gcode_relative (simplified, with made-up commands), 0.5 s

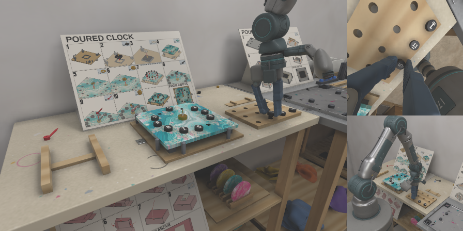R 390 -178 25, -21 0 -98, -98 -2 21, 20. Base. Camera 253 497 280, 57 -72 -39, -79 -62 -2

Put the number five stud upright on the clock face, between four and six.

G91 G1 X35.4 Y63.3 Z29.0 A0.0 B0.6 C-0.1 S0.0
